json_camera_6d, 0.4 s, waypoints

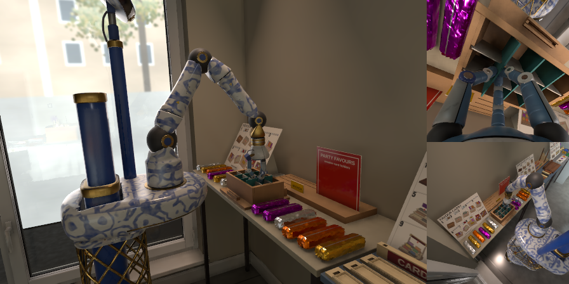R 194 157 1086, 6 98 17, -39 -14 91, 0, tips 0 -10 146, 5 5 146, -6 5 146. Base. Camera 449, -5 -98 -18
{"arm": {"position": [0.194, 0.157, 1.086], "rotation": [-0.921, 0.120, -0.372, -0.386, -0.140, 0.912], "gripper": 0.000, "thumb": [0.000, -0.010, 0.146], "index": [0.005, 0.005, 0.146], "middle": [-0.006, 0.005, 0.146]}, "base": [0.000, 0.000, 0.000]}

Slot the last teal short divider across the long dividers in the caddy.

{"arm": {"position": [0.194, 0.156, 1.086], "rotation": [-0.924, 0.116, -0.365, -0.379, -0.146, 0.914], "gripper": 0.006, "thumb": [0.000, -0.013, 0.146], "index": [0.009, 0.007, 0.145], "middle": [-0.009, 0.006, 0.145]}, "base": [0.000, 0.001, 0.000]}
